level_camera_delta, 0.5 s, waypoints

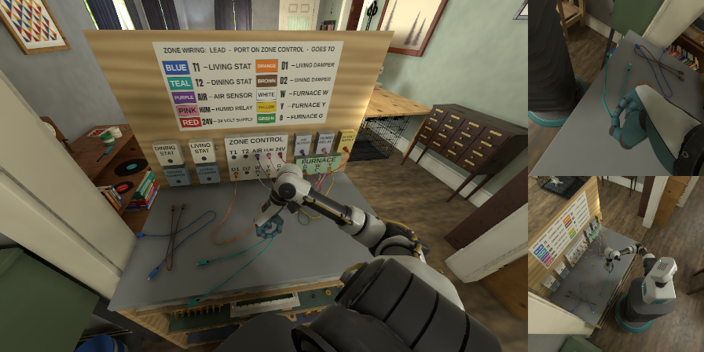R 29 545 338, 26 95 -18, -96 24 -16, 0, tips 17 39 108, 19 51 108, 7 45 62, -10 44 55, -22 43 50. Base. Head -38 39. Camera 1517, 0 64 77, 100 0 0

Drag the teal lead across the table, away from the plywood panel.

R594580512494505478500t502513492i503489492m500500501r500499501l500500500 B500500500 E500500
